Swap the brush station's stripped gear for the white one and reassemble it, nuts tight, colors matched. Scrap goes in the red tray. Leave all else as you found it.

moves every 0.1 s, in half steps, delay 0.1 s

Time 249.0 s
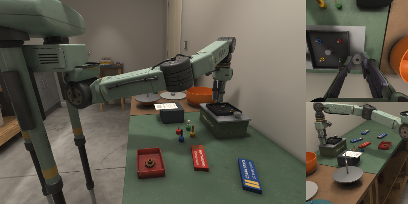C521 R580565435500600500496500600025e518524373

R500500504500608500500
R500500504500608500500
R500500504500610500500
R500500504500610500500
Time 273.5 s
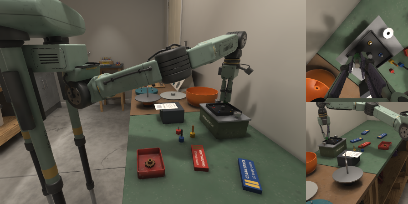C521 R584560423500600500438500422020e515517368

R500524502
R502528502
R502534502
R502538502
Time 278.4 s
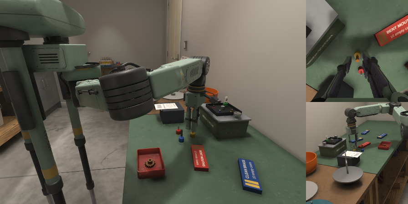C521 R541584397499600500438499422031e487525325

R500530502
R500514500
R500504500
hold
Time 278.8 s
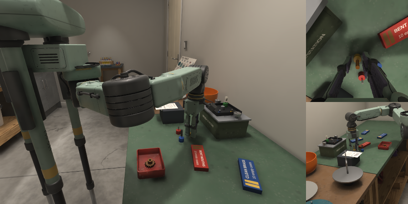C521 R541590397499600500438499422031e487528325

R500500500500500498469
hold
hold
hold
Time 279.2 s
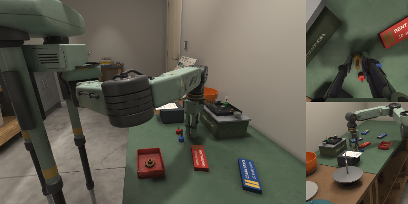C521 R541590397500600500438500422023e487528325

hold
hold
hold
hold
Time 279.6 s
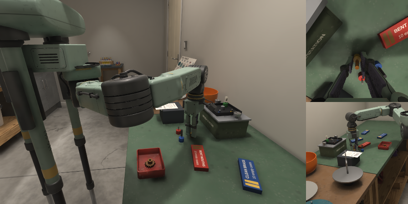C521 R541590397500600500438500422020e487528325

R500478500
R502454500
R510428503
R519414504
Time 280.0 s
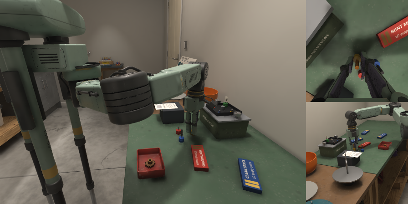C521 R541585397501600500438500422020e487526325

R531408509
R542410512
R556420514
R568434517
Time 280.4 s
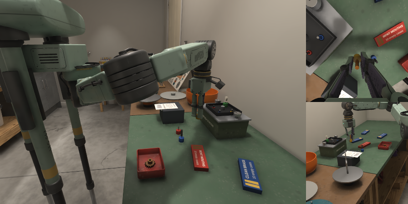C521 R547566399500600500438500422020e490517330

R581452519500500500500
R589468522
R595476524
R595482524
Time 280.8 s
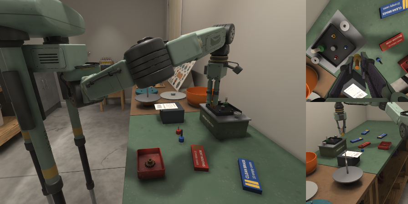C521 R564555403499600500438499422020e499512343

R587484523
R574488518
R549500511
R531510507
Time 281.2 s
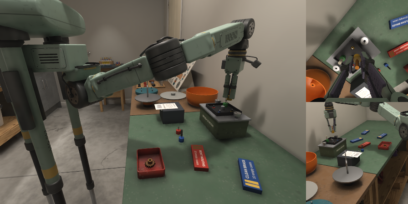C521 R582551408499600500438499422020e509512359

R514512502
R504508500
hold
hold
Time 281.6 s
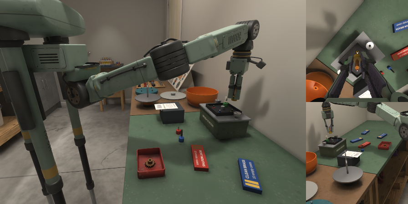C521 R586553409500600500438500422020e511513362

hold
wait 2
R500520500
R500540500
R502548500
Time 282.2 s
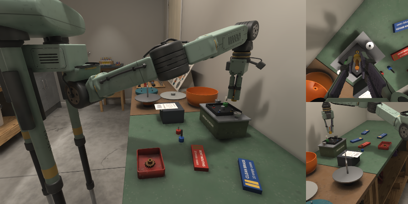C521 R586554409500600500438500422020e511514362

R500542500
R500534500
R500526500
R502522502
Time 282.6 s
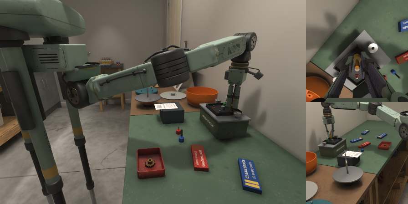C521 R586563409500600500438500422020e512518359

R502528502
R502534500e503524492
R502538500
R502532500
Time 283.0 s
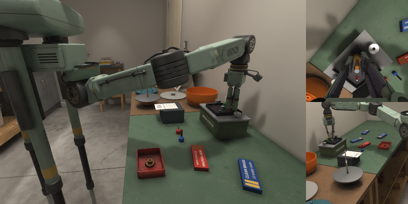C521 R586565409501600499438500422020e512519359

hold
R502522502
R502512502
R502504502
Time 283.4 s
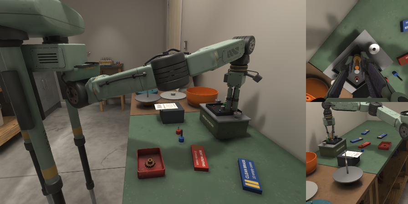C521 R586565409501600500438500422020e512520358

R502498500
hold
hold
R502498502502500500511
hold
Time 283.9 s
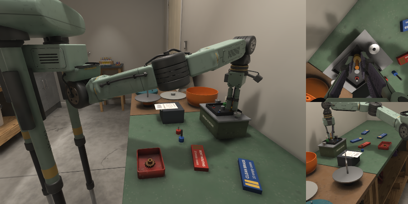C521 R586565409500600500438500422020e512520359

hold
R500498500
hold
hold
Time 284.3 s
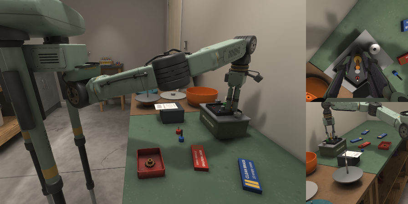C521 R586565409500600500438500422031e512520359

R500486500
R500460500
R498430500
R494408499
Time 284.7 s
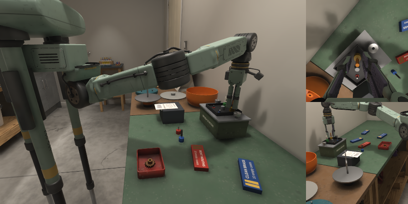C521 R586563409500600500438500422031e512518360

R473412491
R437440479
R410482470
R400512465
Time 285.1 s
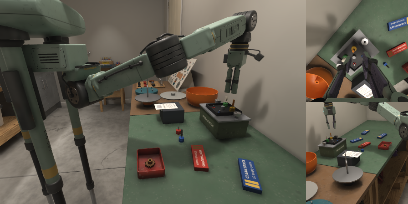C521 R579545407500600500438500422031e508509358

R400532465
R398542467
R402548466
R402552468
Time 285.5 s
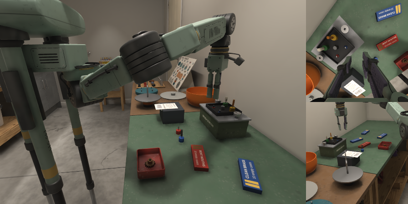C521 R561548400501600500438501422031e494510338

R404556468e439530436
R406560468500500502500e437538438
R416568471e442536450
R433576479e451536459
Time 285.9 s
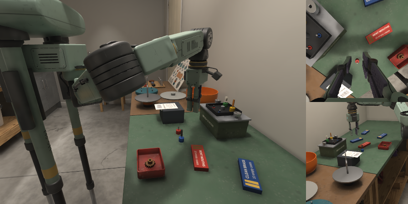C521 R538561392501600500438500422031e480515324

R456572487e471536473
R479558494
R492538499
R498518500
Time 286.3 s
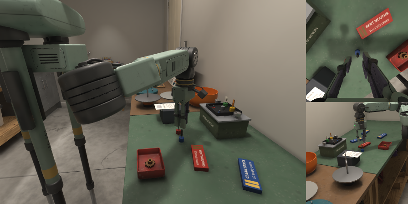C521 R528574389501600500438500422031e473522317

hold
R500502500
hold
hold
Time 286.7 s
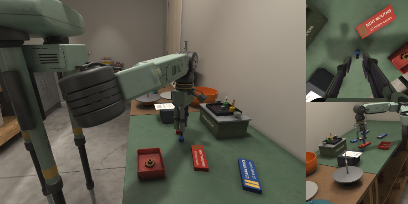C521 R528578389500600500438500422031e473523317

hold
hold
R500516500
R500532500
R500544500
